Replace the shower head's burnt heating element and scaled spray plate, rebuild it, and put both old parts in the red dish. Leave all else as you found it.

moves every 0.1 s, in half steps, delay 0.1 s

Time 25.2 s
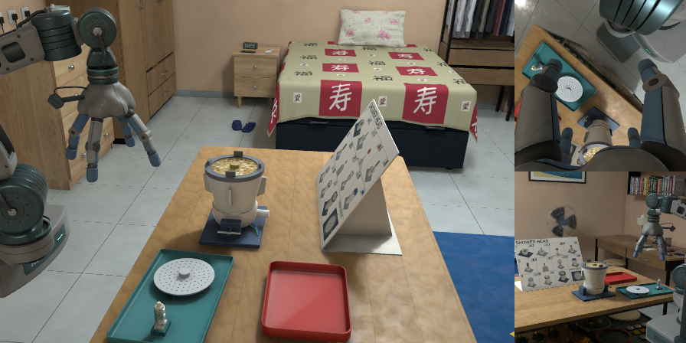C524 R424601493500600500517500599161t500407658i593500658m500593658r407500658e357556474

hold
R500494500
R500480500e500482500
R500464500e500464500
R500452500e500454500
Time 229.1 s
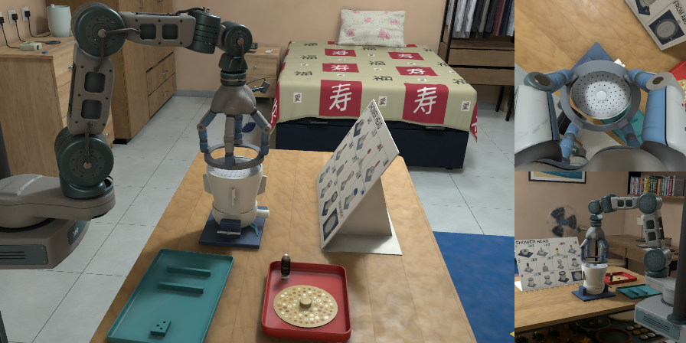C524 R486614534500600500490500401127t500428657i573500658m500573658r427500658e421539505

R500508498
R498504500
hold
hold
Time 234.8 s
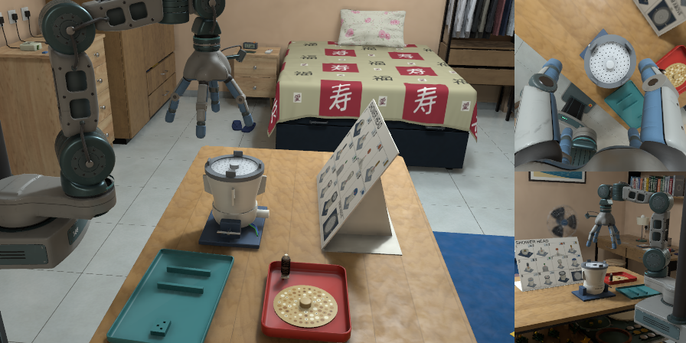C524 R471592531500600500490500401161t500406657i594500658m500593657r407500658e407537500

hold
hold
hold
hold
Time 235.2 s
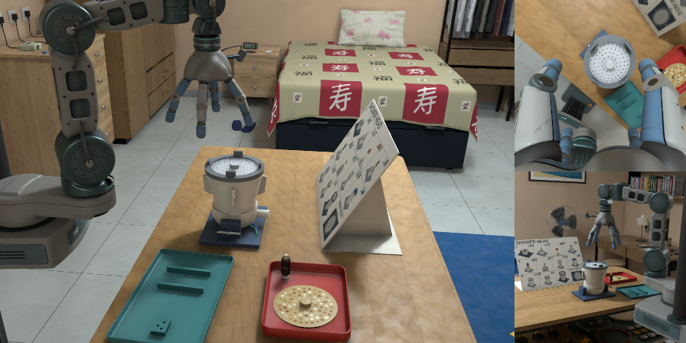C524 R471592531500600500490500401161t500406657i594500658m500593657r407500658e407537500

hold
hold
hold
hold
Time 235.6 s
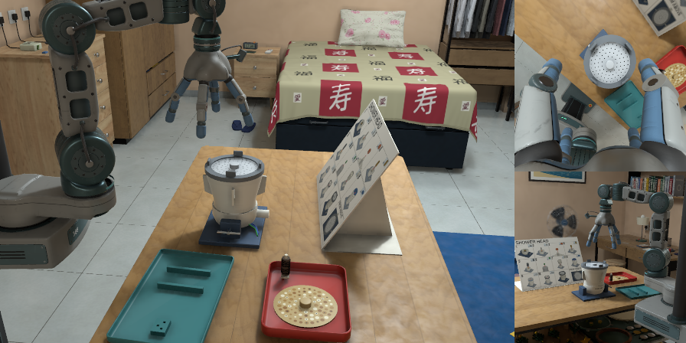C524 R471592531500600500490500401161t500406657i594500658m500593657r407500658e407537500

done
